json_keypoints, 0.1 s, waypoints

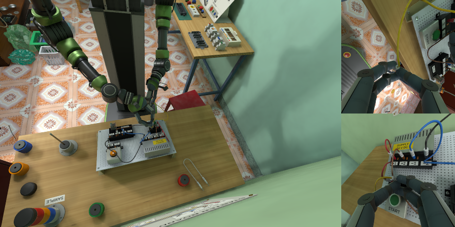R 382 149 97, 66 57 -50, 51 -82 -26, 0, tips 0 -4 143, 12 6 146, -12 -3 142. L 228 144 35, 62 -22 -75, 64 -41 65, 0, tips 0 4 143, 12 -11 147, -12 -2 143. Base. Camera 733 119 801, -49 16 -86, 9 99 13
{"right": {"points": [302.8, 80.8, 156.8, 376.7, 156.8, 99.8, 386.9, 140.4, 94.7], "thumb": [0.0, -4.1, 142.8], "index": [11.5, 5.7, 145.5], "middle": [-11.5, -2.7, 141.9]}, "left": {"points": [152.7, 169.9, 125.0, 234.1, 139.6, 41.6, 221.3, 147.8, 28.6], "thumb": [0.0, 4.2, 143.0], "index": [11.5, -11.0, 147.1], "middle": [-11.5, -1.8, 143.2]}, "base": [0.0, 0.0, 0.000]}

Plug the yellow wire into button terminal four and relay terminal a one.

{"right": {"points": [303.9, 80.4, 145.4, 376.9, 155.3, 85.8, 387.1, 138.4, 80.5], "thumb": [0.0, 22.4, 125.2], "index": [11.5, -16.3, 132.5], "middle": [-11.5, -16.3, 133.3]}, "left": {"points": [153.9, 170.3, 125.9, 235.1, 140.4, 42.1, 222.0, 148.8, 28.9], "thumb": [0.0, -9.5, 135.6], "index": [11.5, 5.2, 140.4], "middle": [-11.5, 3.5, 140.0]}, "base": [0.3, 0.1, 0.000]}
